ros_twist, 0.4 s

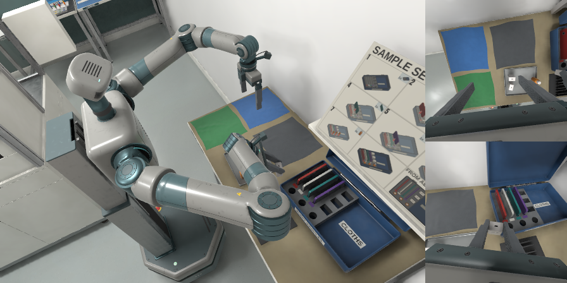R 578 -286 150, 61 -20 -77, -32 -95 0, 39. L 630 29 269, 0 0 -100, 0 -100 0, 128. Base. Camera 239 -775 1078, 13 63 -77, 90 -40 -18

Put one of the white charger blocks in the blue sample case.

right_twist: {linear: {x: 0.005, y: -0.191, z: -0.005}, angular: {x: 0.00, y: 0.01, z: 0.39}}
right_gripper: {position: 0.029}
left_twist: {linear: {x: 0.000, y: 0.000, z: 0.000}, angular: {x: 0.00, y: 0.00, z: 0.00}}
left_gripper: {position: 0.128}
cmd_vel: {linear: {x: 0.000, y: 0.000}, angular: {z: 0.000}}
